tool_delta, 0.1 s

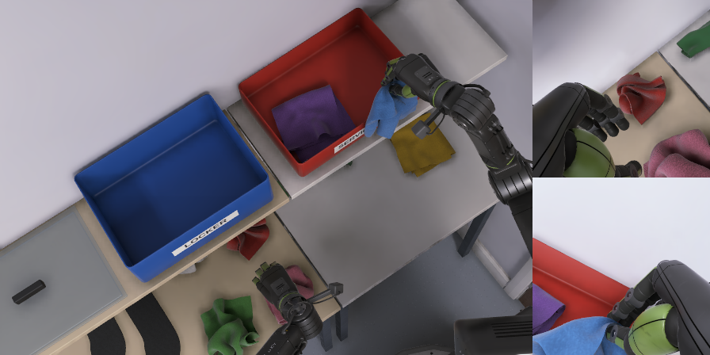R 122 1407 765, -41 86 30, -46 -48 74, 0, tips 14 36 125, 21 51 126, 4 51 126, -13 48 122, -28 49 109. L -141 1788 439, -12 98 17, 53 21 -82, 36, tips 15 -21 124, 21 -72 125, 4 -73 125, -12 -73 121, -28 -75 109. Base. Camera 1932, -9 92 37, 100 10 0

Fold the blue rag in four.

R508473478491494498499t505534485i498480491m501489494r500499500l500500500 L500500500500500500501t500500500m500500500r500500500l500500500 B500500500
